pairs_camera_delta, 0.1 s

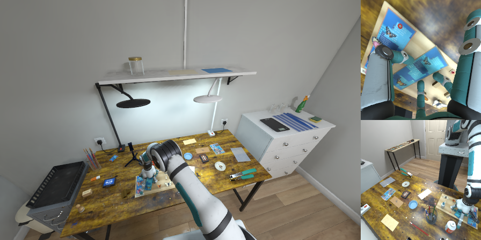R -238 472 957, -1 84 54, 100 2 -1, 56, tips 0 -36 136, 112 -36 129, 21 29 137, -22 29 138, -113 -36 129. Base. Camera 943, 0 -83 -56

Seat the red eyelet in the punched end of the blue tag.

position x=+0 y=-1 z=+0 grip=+4 thumb thumb_x=+0 thumb_y=-2 thumb_z=+3 index index_x=+0 index_y=+0 index_z=+0 middle middle_x=+1 middle_y=+2 middle_z=+2 ring ring_x=+0 ring_y=+2 ring_z=+2 little little_x=+0 little_y=+0 little_z=+0 | base forward=+0 left=+0 turn_left=+0.0
